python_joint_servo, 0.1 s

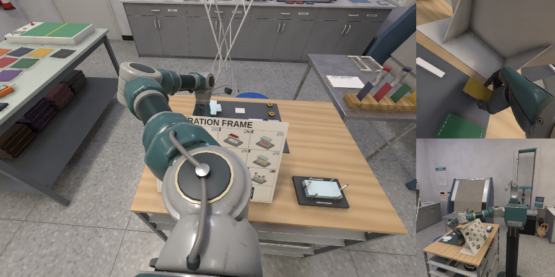R joints 83 52 122 70 66 96 -28, 105 -598 51, -1 1 -100, 1 100 1, 21, tips 15 22 125, 15 72 125, 6 44 65, -10 40 58, -21 40 53. Torso joints 723. Base. Head -86 50. Camera 57 -84 639, 5 -64 -77, -100 -7 0
arm.servo_j([1.447, 0.908, 2.129, 1.214, 1.157, 1.680, -0.481])
arm.gripper.move(0.021)
arm.move_thumb(0.015, 0.022, 0.125)
arm.move_index(0.015, 0.072, 0.125)
arm.move_middle(0.006, 0.044, 0.065)
arm.move_ring(-0.010, 0.040, 0.058)
arm.move_little(-0.021, 0.040, 0.053)
torso.move(0.723)
base.move(0.000, 0.000, 0.000)
head.move(-1.498, 0.874)

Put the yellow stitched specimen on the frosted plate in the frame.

arm.servo_j([1.484, 0.907, 2.029, 1.294, 1.158, 1.643, -0.571])
arm.gripper.move(0.006)
arm.move_thumb(0.015, 0.031, 0.123)
arm.move_index(0.016, 0.064, 0.124)
arm.move_middle(0.006, 0.044, 0.064)
arm.move_ring(-0.010, 0.041, 0.057)
arm.move_little(-0.021, 0.041, 0.052)
head.move(-1.496, 0.874)
